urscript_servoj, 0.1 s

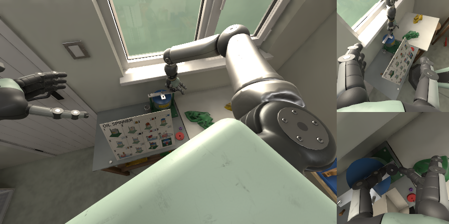R joints 95 44 -122 80 -63 -8 -96, 611 -410 215, 15 -23 -96, -73 -68 5, 28, tips 0 -25 144, 23 88 141, 0 21 145, -23 78 145. L joints 71 61 -38 131 -67 19 172, 457 86 587, 23 -78 -59, -97 -15 -18, 126, tips 0 76 145, 23 -74 147, 0 -74 147, -23 -74 147. Torso joints 846. Base. Camera 115 -40 840, 46 -30 -84, -54 -84 0
servoj([1.6504, 0.7597, -2.1353, 1.3958, -1.0962, -0.1413, -1.6703]) # right
rq_move(199) # right
set_thumb([0.000, -0.025, 0.144]) # right
set_index([0.023, 0.088, 0.141]) # right
set_middle([0.000, 0.021, 0.145]) # right
set_ring([-0.023, 0.078, 0.145]) # right
servoj([1.2456, 1.0586, -0.6565, 2.2808, -1.1749, 0.3286, 3.0105]) # left
rq_move(0) # left
set_thumb([0.000, 0.076, 0.145]) # left
set_index([0.023, -0.074, 0.147]) # left
set_middle([0.000, -0.074, 0.147]) # left
set_ring([-0.023, -0.074, 0.147]) # left
set_torso([0.846])
set_base([0.000, 0.000, 0.0000])

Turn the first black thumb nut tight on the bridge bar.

servoj([1.6661, 0.8807, -2.1417, 1.4909, -0.9552, -0.1499, -2.1810]) # right
rq_move(198) # right
set_thumb([0.000, -0.024, 0.144]) # right
set_index([0.023, 0.087, 0.141]) # right
set_middle([0.000, 0.022, 0.145]) # right
servoj([1.2492, 1.0561, -0.6569, 2.2792, -1.1779, 0.3286, 3.0124]) # left
set_torso([0.845])
set_base([0.000, 0.000, 0.0002])
